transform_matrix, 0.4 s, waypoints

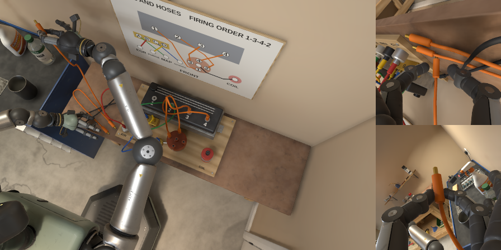R 653 279 519, -1 100 -1, 75 0 -66, 6, tips 0 -12 143, 23 77 145, 0 12 146, -23 78 145. L 506 191 53, 44 -59 -68, 51 78 -35, 26, tips 0 22 145, 23 -103 129, 0 -21 147, -23 -103 129. Base. Camera 308 -400 1309, 27 11 -96, 38 -93 0
right matrix: 0.656 0.754 -0.011 0.653 0.014 0.002 1.000 0.279 0.754 -0.656 -0.010 0.519; gripper: 0.006; thumb: 0.000 -0.012 0.143; index: 0.023 0.077 0.145; middle: 0.000 0.012 0.146; ring: -0.023 0.078 0.145
left matrix: -0.742 0.508 0.438 0.506 0.189 0.785 -0.590 0.191 -0.643 -0.355 -0.678 0.053; gripper: 0.026; thumb: 0.000 0.022 0.145; index: 0.023 -0.103 0.129; middle: 0.000 -0.021 0.147; ring: -0.023 -0.103 0.129
base: 0.000 0.000 0.000

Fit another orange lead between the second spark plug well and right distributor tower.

right matrix: 0.657 0.754 -0.009 0.653 0.014 -0.001 1.000 0.279 0.754 -0.657 -0.011 0.519; gripper: 0.000; thumb: 0.000 0.023 0.119; index: 0.023 0.078 0.145; middle: 0.000 -0.042 0.091; ring: -0.023 0.079 0.145
left matrix: -0.761 0.482 0.435 0.555 0.157 0.787 -0.597 0.149 -0.630 -0.386 -0.674 0.045; gripper: 0.025; index: 0.023 -0.102 0.130; ring: -0.023 -0.102 0.129
